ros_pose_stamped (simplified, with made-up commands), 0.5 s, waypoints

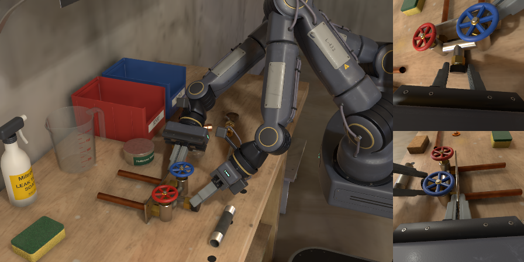R 506 351 45, 0 86 -50, 100 0 0, 4. L 414 421 29, 65 36 -67, -1 -88 -48, 36. Camera 126 1206 706, 30 -81 -51, -94 -35 0
right_pose: {position: {x: 0.5060, y: 0.3509, z: 0.0453}, orientation: {x: -0.613, y: -0.612, z: -0.352, w: 0.353}}
right_gripper: {position: 0.0038}
left_pose: {position: {x: 0.4135, y: 0.4210, z: 0.0286}, orientation: {x: -0.910, y: 0.088, z: -0.333, w: 0.231}}
left_gripper: {position: 0.0361}

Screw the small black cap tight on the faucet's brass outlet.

right_pose: {position: {x: 0.5062, y: 0.3517, z: 0.0454}, orientation: {x: -0.614, y: -0.611, z: -0.355, w: 0.352}}
right_gripper: {position: 0.0000}
left_pose: {position: {x: 0.4135, y: 0.4245, z: 0.0290}, orientation: {x: -0.936, y: 0.036, z: -0.340, w: 0.087}}
left_gripper: {position: 0.0431}
